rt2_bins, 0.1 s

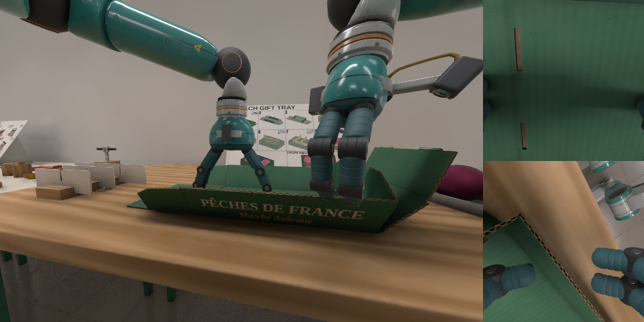R 371 -54 54, -15 7 -99, -86 48 16, 44, tips 0 -31 129, 12 30 131, -12 30 130. L 488 108 16, 1 0 -100, 1 -100 0, 126, tips 0 75 145, 12 -74 147, -12 -74 147. Base. Camera 177 20 117, 97 21 -12, 21 -98 0

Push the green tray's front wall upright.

0 136 128 124 132 134 128 167 128 128 128 128 128 128 128 128 128 128 128 128 128 128 128 17 128 128 128 128 128 128 128 128 128 128 128 128
